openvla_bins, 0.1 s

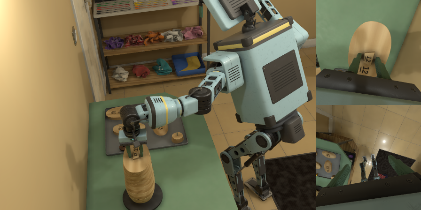R 307 -562 2208, 8 79 61, 79 -42 44, 110. L -94 208 1549, 8 79 61, -100 9 2, 39. Base. Camera 1395, -8 -79 -61

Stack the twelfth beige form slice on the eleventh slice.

128 128 128 128 128 128 255 128 128 128 128 128 128 103 128 128 128
